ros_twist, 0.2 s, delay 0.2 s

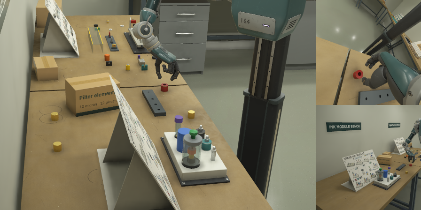R 17 -401 70, 1 1 -100, -50 87 0, 37, tips 15 21 124, 24 73 126, 7 73 125, -10 41 66, -22 39 59. Base. Camera 1503 671 803, -72 -54 -43, -61 79 5

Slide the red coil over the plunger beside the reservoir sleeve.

twist: {linear: {x: -0.002, y: -0.003, z: -0.001}, angular: {x: 0.00, y: 0.00, z: 0.00}}
gripper: {position: 0.038}
thumb: {thumb_x: 0.000, thumb_y: 0.000, thumb_z: 0.000}
index: {index_x: 0.000, index_y: 0.000, index_z: 0.000}
middle: {middle_x: 0.000, middle_y: 0.000, middle_z: 0.000}
ring: {ring_x: 0.000, ring_y: 0.000, ring_z: 0.000}
little: {little_x: 0.000, little_y: 0.000, little_z: 0.000}
cmd_vel: {linear: {x: 0.000, y: 0.000}, angular: {z: 0.00}}
